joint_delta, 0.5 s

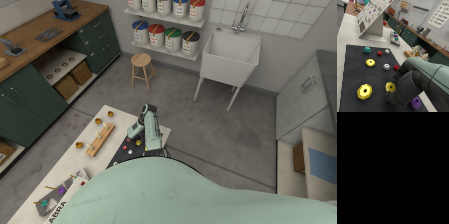R joints 9 24 56 35 -96 -100, 538 40 19, -16 0 -99, -5 100 0, 16, tips 19 30 149, 20 79 150, 8 52 86, -13 49 76. Torso joints 841. Base. Camera 98 -23 953, 53 -18 -83, -32 -95 0

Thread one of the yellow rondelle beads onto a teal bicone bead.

R500496517501489507485t500507499i501494499m500500494r500501495 B500500500
